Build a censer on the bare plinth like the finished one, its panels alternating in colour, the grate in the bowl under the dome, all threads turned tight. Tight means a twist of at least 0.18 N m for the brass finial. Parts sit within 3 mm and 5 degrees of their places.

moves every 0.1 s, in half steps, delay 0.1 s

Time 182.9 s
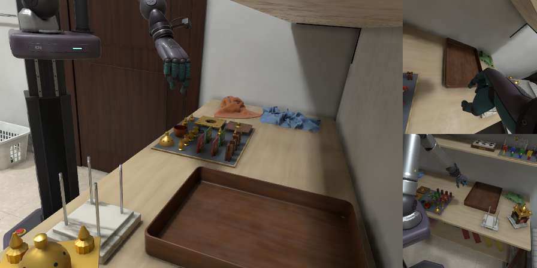C523 R491553458501600503565501424021t515522624i515572625m506543574r490540566l479539559e420436510

R611514585504484497500t500502500e540540512
R610514587505478495500t501506499i501492499m500500499r500500499l500500499e537540503
R606514594505474495500t501514497i502485497m500500497r500500497l500500497e536540495
R603514596505472493500t500503500i500497500m500500499r500500499l500500499
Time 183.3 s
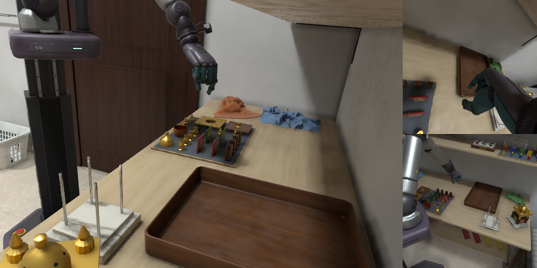C523 R507555470502600505571502430014t515526624i516567625m506543574r490540566l479539559e425441512

R597514599505470493500t499496501i499505501m500500501r500500501l500500501
R596516603507468493500
R592516606507468493500t500495501
R588516608507470493500
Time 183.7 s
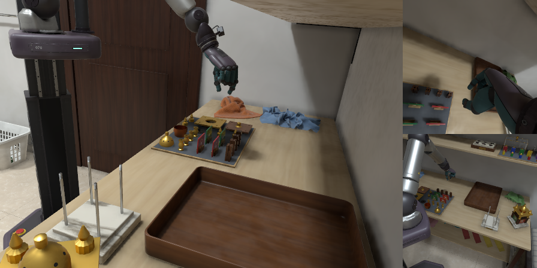C523 R524558487504600509582502443015t515525624i515568625m506544574r490540566l479539559e431448511

R583516611507470493500
R577516616507470493500
R568518609507470495500
R556524597505474495500
